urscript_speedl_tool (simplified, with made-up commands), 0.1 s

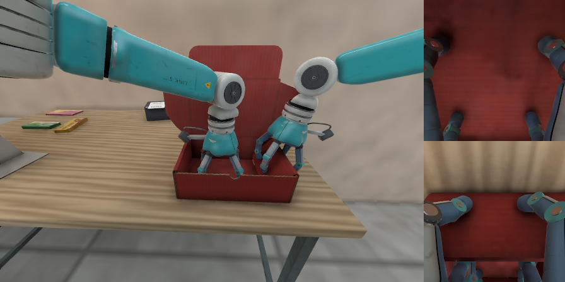R 157 244 333, -21 98 2, -73 -14 -67, 63, tips 0 -39 123, 40 0 124, 0 37 123, -38 0 124. L 21 272 330, 0 100 0, -68 0 73, 113, tips 0 63 123, 64 0 124, 0 -63 123, -64 0 123. Base. Head -2 28. Camera 1066, 0 47 88, 100 0 0

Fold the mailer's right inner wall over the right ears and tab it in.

right: speedl(in_tool([0.000, 0.000, 0.000, 0.00, 0.00, 0.00]), a=5)
right: rq_move(220)
right: set_thumb([0.000, 0.111, -0.050])
right: set_index([-0.159, 0.000, -0.088])
right: set_middle([0.000, -0.149, -0.085])
right: set_ring([0.151, 0.000, -0.090])
left: speedl(in_tool([0.000, 0.000, 0.000, 0.00, 0.00, 0.00]), a=5)
left: rq_move(27)
left: set_thumb([0.000, 0.000, 0.000])
left: set_index([0.000, 0.000, 0.000])
left: set_middle([0.000, 0.000, 0.000])
left: set_ring([0.000, 0.000, 0.000])
set_base([0.000, 0.000, 0.00])
set_head([0.00, 0.00])
